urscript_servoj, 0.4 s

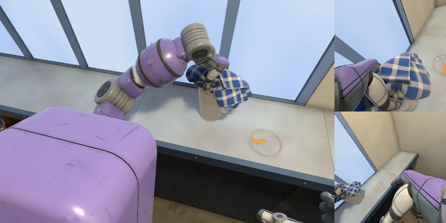R joints 134 46 -56 117 103 -91 119, 351 -38 342, 1 75 -66, 93 -25 -27, 96, tips 15 -12 123, 21 106 124, 4 106 125, -13 107 122. L joints 101 59 -50 91 64 -99 36, 530 366 157, -7 -2 -100, -96 -26 7, 52, tips 15 -13 124, 21 -80 126, 4 -80 125, -12 -82 121. Torso joints 499. Camera 160 -31 677, 27 57 -78, 87 -48 -5
servoj([2.3360, 0.8010, -0.9837, 2.0488, 1.7925, -1.5829, 2.0741]) # right
rq_move(0) # right
set_thumb([0.015, -0.012, 0.123]) # right
set_index([0.021, 0.106, 0.124]) # right
set_middle([0.004, 0.106, 0.125]) # right
set_ring([-0.013, 0.107, 0.122]) # right
servoj([1.7632, 1.0302, -0.8783, 1.5799, 1.1201, -1.7316, 0.6213]) # left
rq_move(116) # left
set_thumb([0.015, -0.013, 0.124]) # left
set_index([0.021, -0.080, 0.126]) # left
set_middle([0.004, -0.080, 0.125]) # left
set_ring([-0.012, -0.082, 0.121]) # left
set_torso([0.499])

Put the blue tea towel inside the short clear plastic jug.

servoj([1.8337, 0.9917, -0.8688, 1.5301, 1.1112, -1.7893, 0.5910]) # left
set_thumb([0.015, -0.012, 0.125]) # left
set_middle([0.004, -0.081, 0.125]) # left
set_ring([-0.014, -0.081, 0.122]) # left
